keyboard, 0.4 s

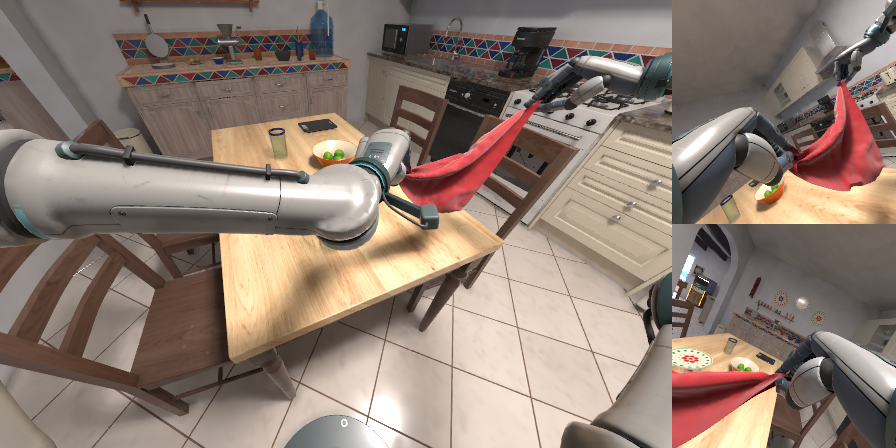R 416 144 509, -47 79 39, -34 -57 75, 0, tips 15 46 119, 21 57 122, 4 54 122, -13 52 120, -28 54 107. L 120 208 369, 42 68 60, -19 72 -67, 0, tips 17 -46 118, 22 -59 122, 4 -55 122, -12 -53 120, -28 -55 107. Camera 540, 0 69 73, 100 0 0

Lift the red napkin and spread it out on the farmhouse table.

R> a19 r28 s9 i1 e1 l3 L> d15 f36 w2 k10 q2 l10
